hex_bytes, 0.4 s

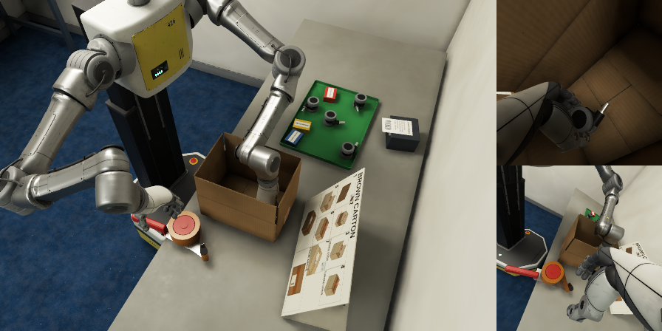R -253 909 505, -12 98 -13, 66 17 73, 60, tips 12 13 134, 25 89 135, 6 89 136, -11 89 131. L 70 1157 693, 35 87 35, 27 -46 85, 35, tips 14 -25 134, 26 -79 135, 7 -74 134, -11 -72 131. Base. Camera 1992, -1 80 60, 100 1 0

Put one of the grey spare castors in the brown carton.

8008008008008008006C08008008008008008008008008008008008007EE80E804800800800CEA80D83A80780A7D580D8007F3806800800800800800800
